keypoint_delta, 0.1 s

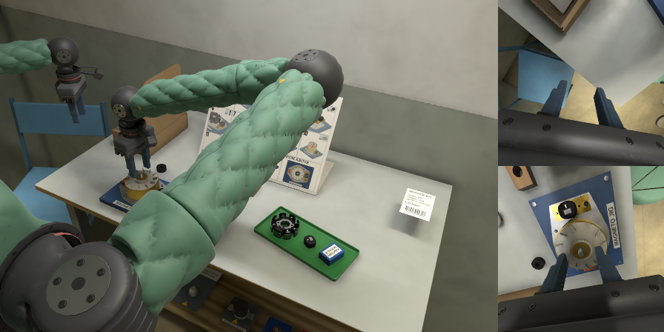R -296 715 951, 0 100 1, -53 0 -85, 44. L -527 667 1163, 0 100 0, 1 0 -100, 44. Base. Camera 818, 1 59 81, 100 -2 0

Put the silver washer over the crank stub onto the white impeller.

R502500502499500500502500499 L500500500
